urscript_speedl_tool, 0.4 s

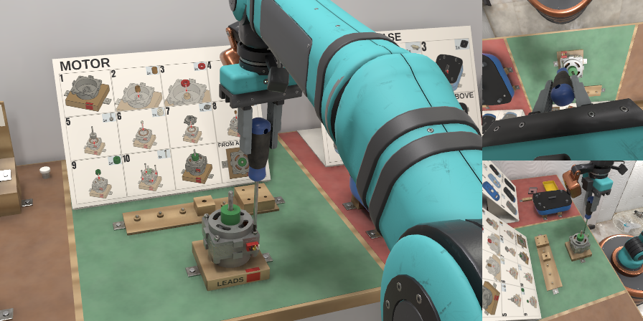R 35 397 769, 0 100 0, -90 0 -43, 33. Camera 655, 1 49 87, 100 -2 0

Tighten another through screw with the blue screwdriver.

speedl(in_tool([-0.002, -0.008, 0.000, 0.00, 0.01, -2.04]), a=5)
rq_move(253)
